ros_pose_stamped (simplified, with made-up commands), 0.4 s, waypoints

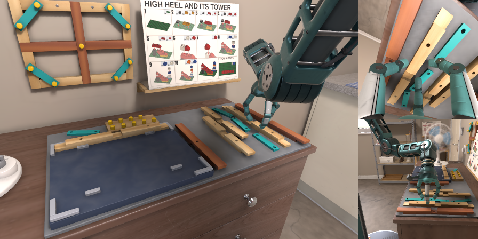R 307 -441 50, 0 0 -100, 45 89 0, 51, tips 0 -34 153, 29 17 152, -29 17 153. Base. Camera 102 296 386, 55 -71 -44, -78 -62 3
pose: {position: {x: 0.3067, y: -0.4408, z: 0.0495}, orientation: {x: 0.231, y: 0.973, z: -0.001, w: 0.001}}
gripper: {position: 0.0507}
thumb: {thumb_x: 0.0000, thumb_y: -0.0336, thumb_z: 0.1526}
index: {index_x: 0.0290, index_y: 0.0167, index_z: 0.1521}
middle: {middle_x: -0.0293, middle_y: 0.0169, middle_z: 0.1527}
base: {forward: 0.0000, left: 0.0000, turn_left: 0.000}

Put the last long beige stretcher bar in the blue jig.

pose: {position: {x: 0.3079, y: -0.4395, z: 0.0295}, orientation: {x: 0.227, y: 0.974, z: 0.000, w: 0.001}}
gripper: {position: 0.0504}
index: {index_x: 0.0294, index_y: 0.0164, index_z: 0.1520}
middle: {middle_x: -0.0287, middle_y: 0.0170, middle_z: 0.1519}
